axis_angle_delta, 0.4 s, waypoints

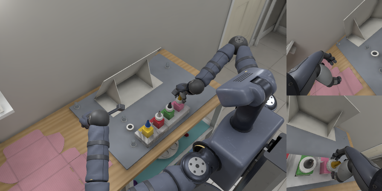R 431 -148 985, 0 0 -100, 91 -42 0, 35, tips 4 22 123, 26 70 125, 7 74 126, -10 40 60, -21 39 54. L 494 349 1113, 1 0 -100, -100 10 -1, 48, tips 15 -15 125, 24 -78 126, 6 -78 125, -10 -41 66, -21 -39 59. Base. Camera -85 600 1985, 50 -45 -74, -67 -74 1

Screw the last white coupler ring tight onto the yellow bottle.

right position: -0.1 0.0 2.9; rotation: -0.06 0.30 -0.95 0.3; gripper: 5.5; thumb: 0.8 -1.0 0.1; index: -0.2 1.1 0.0; middle: 0.0 0.7 0.0; ring: 0.0 0.0 0.2; little: 0.0 0.0 0.2
left position: 0.0 0.0 0.0; gripper: 4.7; thumb: 0.0 0.0 0.0; index: 0.0 0.0 0.0; middle: 0.0 -0.1 0.0; ring: 0.0 0.0 0.0; little: 0.0 0.0 0.0
base: 0.0 0.0 0.0
